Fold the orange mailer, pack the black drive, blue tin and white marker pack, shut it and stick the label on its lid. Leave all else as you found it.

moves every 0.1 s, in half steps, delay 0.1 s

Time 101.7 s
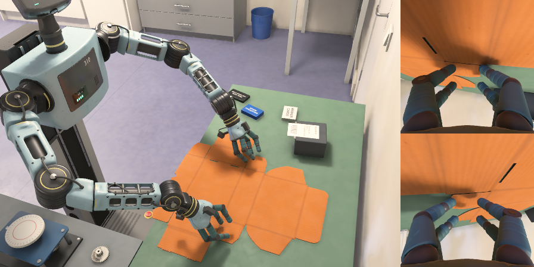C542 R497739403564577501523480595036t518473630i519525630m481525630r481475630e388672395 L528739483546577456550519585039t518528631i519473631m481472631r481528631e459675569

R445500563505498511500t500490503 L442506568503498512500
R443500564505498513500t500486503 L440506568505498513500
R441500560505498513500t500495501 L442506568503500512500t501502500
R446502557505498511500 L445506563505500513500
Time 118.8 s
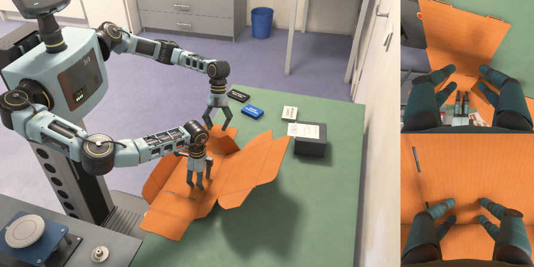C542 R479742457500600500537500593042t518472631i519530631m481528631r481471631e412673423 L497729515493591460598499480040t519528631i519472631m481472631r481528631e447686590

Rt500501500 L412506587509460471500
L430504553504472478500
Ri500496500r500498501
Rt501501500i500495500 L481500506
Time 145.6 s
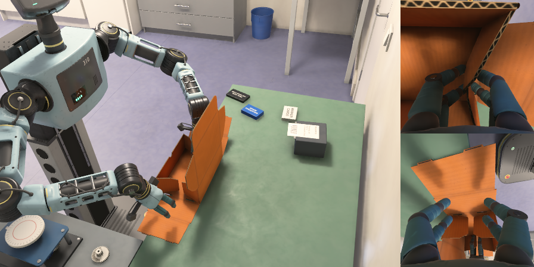C542 R446731420528592526421508560058t519463631i519537631m481537631r481463631e358669384 L481742491499600500536500593000t518505630i519491630m481498628r481513629e457682562

R400516453460536460500
R423532472464528458500
R445544486468526460500
R466556498478528463500
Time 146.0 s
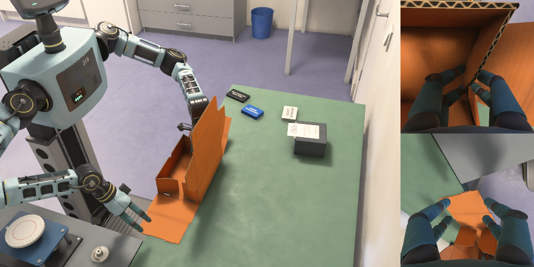C542 R431732410547588498440534572058t519463631i519537631m481537631r481463631e338657383 L481742490499600500536500593000t518505630i519491630m481498628r481513629e457682562

R481564504483530468500
R491552505491522475500
hold
hold
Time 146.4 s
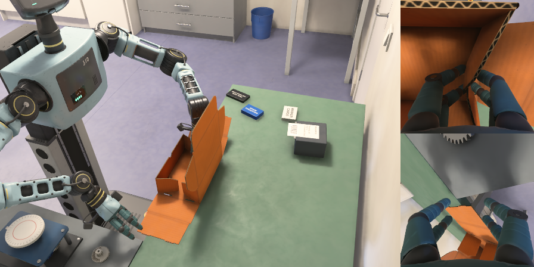C542 R425741409562575478461554575058t519463631i519537631m481537631r481463631e337661384 L481742490499600500536500593000t518505630i519491630m481498628r481513629e457682562

hold
hold
hold
R512510497500504496500t500495500i500505500m500505500r500495500
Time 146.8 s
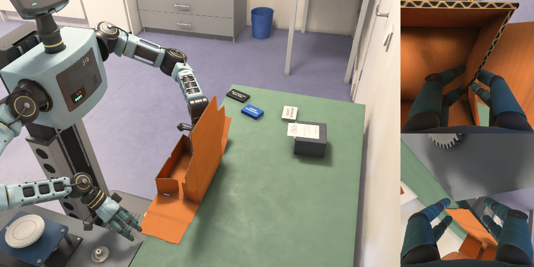C542 R425743409564573476464556575058t519463631i519537631m481537631r481463631e337663384 L481742490499600500536500593000t518505630i519491630m481498628r481513629e457682562

R523518492503508492500
R538514486
R548504479502506496500
R544490481506502499500
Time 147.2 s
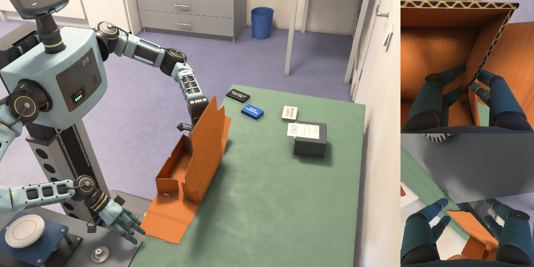C542 R427745408565571475468556577066t519459631i519541631m481541631r481459631e339665384 L481742490499600500536500593000t518505630i519491630m481498628r481513629e457682562

R534478485512502501500
R519464488522500502500
R513452491534500506500
R513444493545500511500
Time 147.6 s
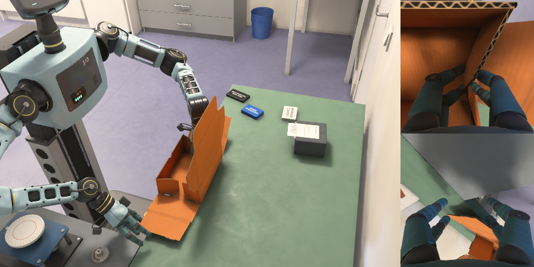C542 R433741405565573480469550581067t519458631i519542631m481543631r481458631e340665384 L481742490499600500536500593000t518505630i519491630m481498628r481513629e457682562

R514440498555502514500m500498500
R519438510563504517500
R522438522564504519500m500496500 L499526506500500498500
R525444533562504519500 L497522506497500490500
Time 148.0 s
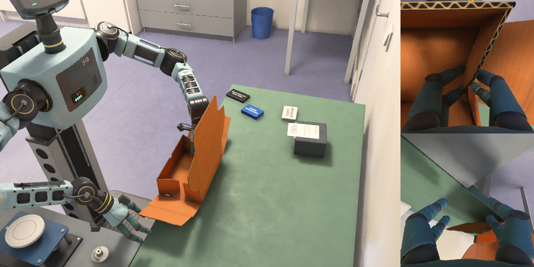C542 R434733405559581501467522592067t519458631i519542631m481544631r481458631e337657384 L481742490499600500536500593000t518505630i519491630m481499627r481513629e457682562

R524452537554504518500 L497516508494500481500
R522460537542504517500m500496500 L495508508491500473500
R522466539533508516500 L493500507489502471500
R523464545530512519500m500498501
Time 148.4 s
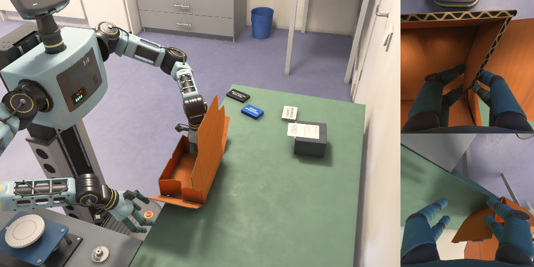C542 R438726410551583523469493595067t519458631i519542631m481541631r481458631e338656383 L481742490509600497536500593000t518504630i519491630m481499628r481514630e456683565

R531456554532518523500 L495502506493500487500
R538454560528524525500 L496504504497500494500
R547456565524528525500m500501500 Lr500486494
R555466568516530524500m500502500e588534501
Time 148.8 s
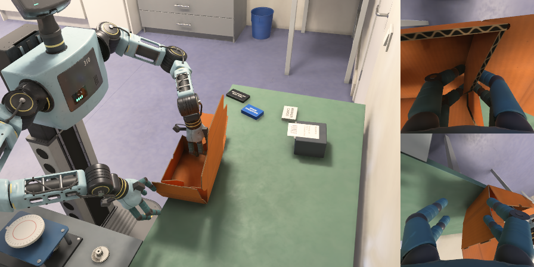C542 R443720418544584531481474595067t519458631i519542631m481539632r481458631e344660382 L481741491516599494536500593000t518504630i519490631m481499628r481514630e456683569

R561474567510532523500m500503500
R567484567502534520500
R567492569494536517500m500504499
R565504571484538514500
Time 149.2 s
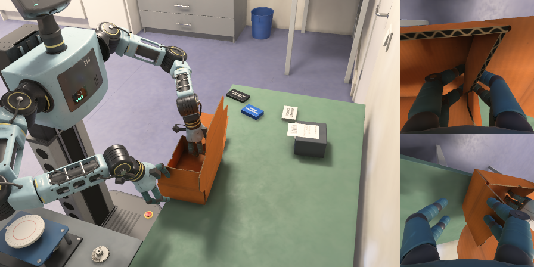C542 R452716429538588529501468595067t519458631i519542631m481540632r481458631e359665383 L481741491516598494536500593000t518504630i519490631m481499628r481514630e456683569

R559516573477540512500m500504499
R545536571465542506500m500501500
R529554565456542499500i500505500
R515572550453536485500i500506500m500499500
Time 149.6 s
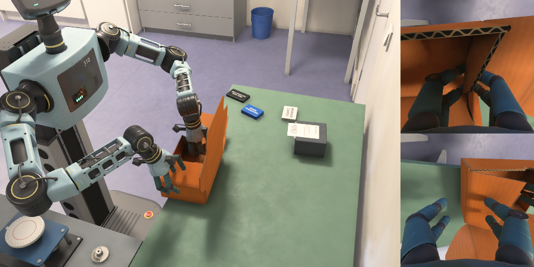C542 R461719439535593509524481595063t519458631i519538631m481543631r481458631e377670389 L481741491516598494536500593000t518504630i519491631m481499628r481514630e456683569

R505578533457526473500i500506500
R498562516469514475500
hold
R496518502i500500501
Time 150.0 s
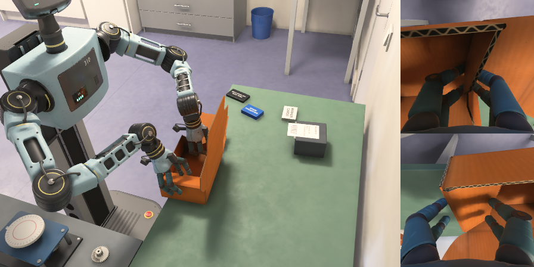C542 R463729444545588484536498593071t519458631i519545631m481542631r481458631e386677396 L481741491516598493536500593000t518504630i519491631m481499628r481514630e456683569

hold
Ri500499501
Ri500498500
Ri500498500
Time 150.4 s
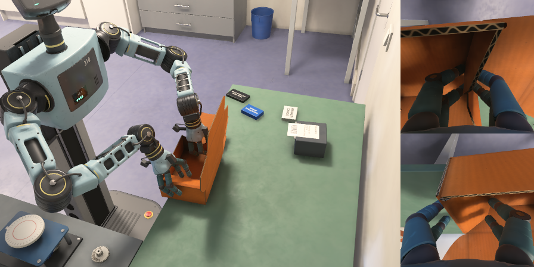C542 R463731444547587482537499593070t519458631i519545631m481542631r481458631e386678396 L481741491516598493536500593000t518504630i519491631m481499628r481514630e456683569

R498504498t500505500i500501500m500495500r500506500 L496506502500500500500t500487494i500520490m500512494r500482492
R501508494506496501500i500501500 L498506500503500506500t500480488i500531481m500522485r500471484
R503510488512492501500t500505500m500495500 L498506500505500513500t500476484i500537474m500528478r500465477
R506514485516490500500t500505500m500495500r500505500 L500504500506500517500t501476484i500537473
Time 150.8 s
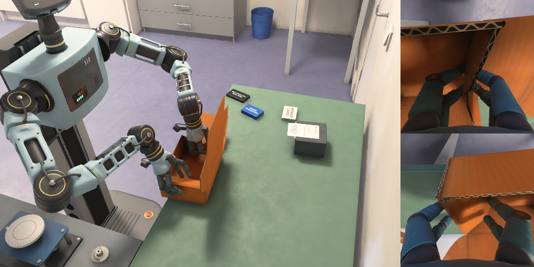C542 R463731443547587484536498593066t519462631i519545631m481539631r481463631e386678396 L481741491514599494536500593000t518504630i519491630m481499628r481513630e456683569

R508514483518488500500t500505500m500495500r500505500 L500504500506500519500e506492479
R508514483518488500500t500505500m500495500r500505500 L500502498506500519500
R508512483518488500500t500505500m500495500r500505500 L500502500504500517500
R508510485518488500500t500505500m500495500r500505500
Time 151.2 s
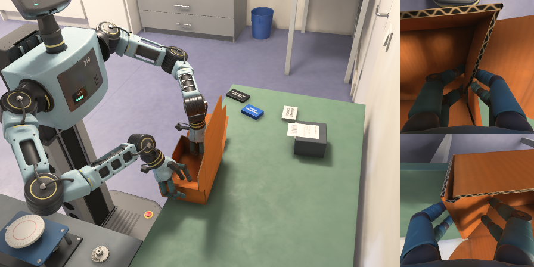C542 R464733441547588496530489595062t519468631i519546631m481534631r481467631e382677393 L481741491505600498536501593000t518504630i519491630m481499628r481512630e457682566

R508508485518488500500t500505500m500495500r500505500
R505508487518488500500t500505500i500499500m500500501r500505500
R505508487518490500500t500505500m500501500r500505500
R503508486518490500500t500505500m500499500r500505500
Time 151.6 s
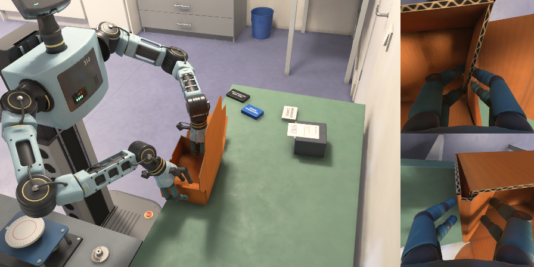C542 R465735439547588508523479595057t519474631i519547631m481533631r481473631e378676391 L481741491502600498536501593000t518504630i519491630m481499628r481512630e457682565

R503506488518490500500t500505500m500499500r500505500
R503504490518488500500t500505500m500499500r500505500
R503504490518488500500t500505500m500499500r500505500
R503502492518488500500t500505500m500500499r500504500
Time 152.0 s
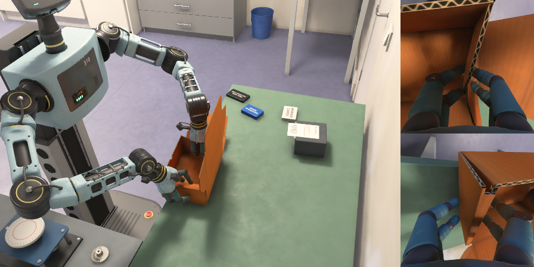C542 R466736438546587520517470594051t519480631i519548631m481536631r481478631e375676390 L481741491502600498535501593000t518504630i519491630m481499628r481512629e457682565

R503502494518490500500t500505500r500504500
R500500496514492499500t500505500i500499500m500500499r500504500
R500498498t500505500r500504500
R498494500t500499500r500504500
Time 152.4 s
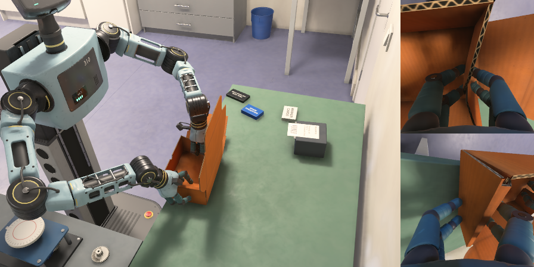C542 R466736437545584530512461591048t519485631i519549631m481539631r481483631e373675389 L481741491502600498535501593000t518504630i519491630m481499628r481512630e457682565

Rt500499500m500499501r500504501
R500492502r500504500
R500492500t500507498i500490501m500491500r500507497
Rt500517493i500472499m500474495r500522489
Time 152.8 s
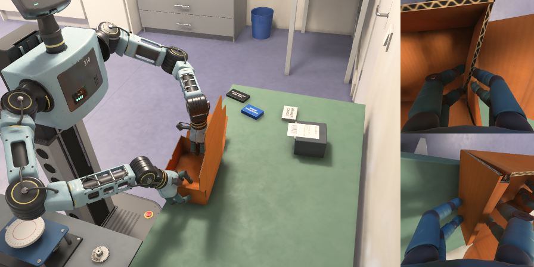C542 R466735437545584531512460591049t519484631i519550630m481539631r481485632e373675389 L481741491502600498535501593000t518504630i519491630m481499628r481512630e457682565

Rt500525487i500456493m500460487r500534478 Lr500467479
R498502502t500524486i500457489m500459484r500534476e504494498
R499508506t500519490i500468487m500465484r500528482
R499518506t500519491i500471489
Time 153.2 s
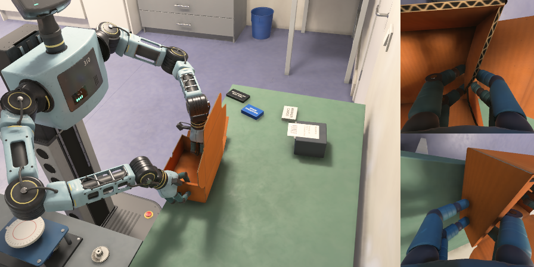C542 R466735437544584531512461591014t519497626i519527630m481524629r481498626e373675389 L481741491502600498536501593000t518504630i519491630m481499628r481513630e457682565

R499526506i500473489
R499530506i500478492m500471486 L496502500
R499528508i500482492
R499530508
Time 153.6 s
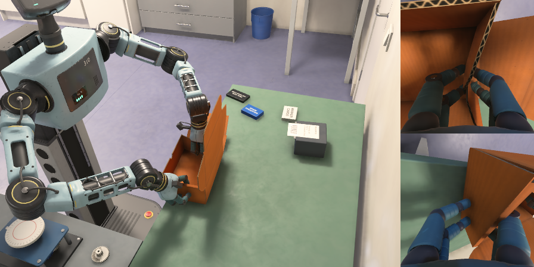C542 R466737436545584530512461591003t519500627i519519628m481519628r481500626e373675389 L481741491502600499536501593000t518504630i519492630m481499628r481513630e457682565

R499530508t500516490i500478491m500471486r500525481
hold
R501526510
hold
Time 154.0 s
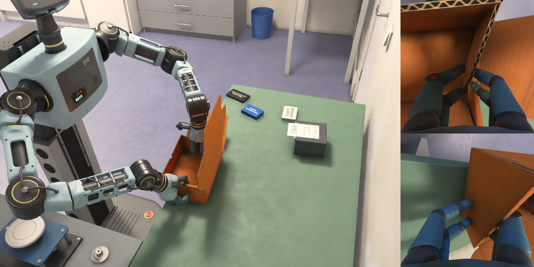C542 R466738436545584530512461591004t518501625i519522628m481521629r481502625e373675389 L481741491502600499536501593000t518504630i519491630m481499628r481513630e457682565

R501526510
hold
hold
R503514510t500507496i500488496m500483494r500512492 L503498510500498500500t500487493i500521489m500515490r500482491
R507502511t500500501i500501500m500501500r500500501 L505492525498492496500t500501500i500501500m500501500r500501500
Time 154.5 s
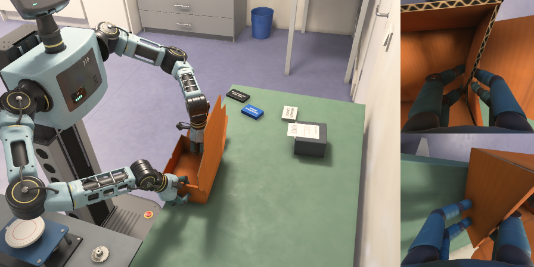C542 R466738436545584530512461591004t518501625i519522628m481521629r481502625e374675389 L481741491502600499536501593000t518504630i519491630m481499628r481513630e457682565

R507488511502496500500t500498500i500502500m500502500r500498500 L509482533499488494500t500502500i500498500m500498500r500502500
R507470509498496500500t500496500i500503500m500503500r500496500 L508470537499488492500t500504500i500496500m500496500r500504500
R501446508491500505500t500481503i500509501m500509501r500481503 L505454533499496492500t501513500i500490500m500487501r500510500
R493428509483504512500t500475504i500512502m500512501r500475504 L501438526499508492500t501526500i500476500m500473502r500525500
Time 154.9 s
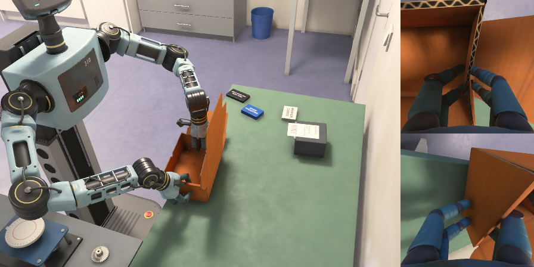C542 R467736437543585531511461591011t518498626i519525629m481525629r481499625e374675389 L483738496505600498530500595004t518508630i519488631m481496628r481516630e457681569

R487416511474510519500t500478504i500508502m500508501r500478504 L498420520501516494500t501529500i500476500m500470502r500526501
R487414513467512523500t500490502i500501501m500501501r500488503 L498410518501522494500t500519500m500477502r500517501
R492430519465512526500i500495501m500495501r500495502 L494414521501530494500m500487500r500504500
R499452530467512531500t500500501i500491501m500491501 L488426533497538494500m500494500r500498500
